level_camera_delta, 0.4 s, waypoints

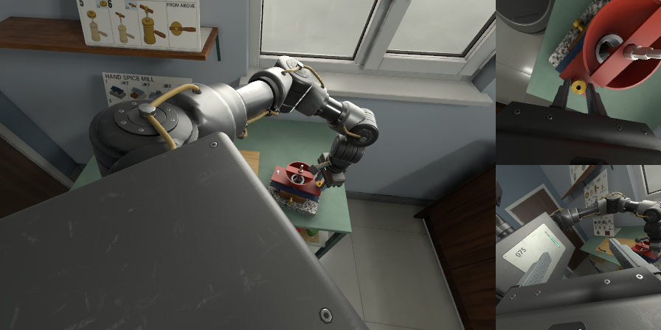R 321 226 -3, -79 7 61, 59 36 72, 110. L 266 696 421, -10 99 4, -12 -5 99, 30. Head 60 54. Camera 828, 0 81 59, 100 0 0

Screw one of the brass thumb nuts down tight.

R500500500500500500500 L499501500497532501491
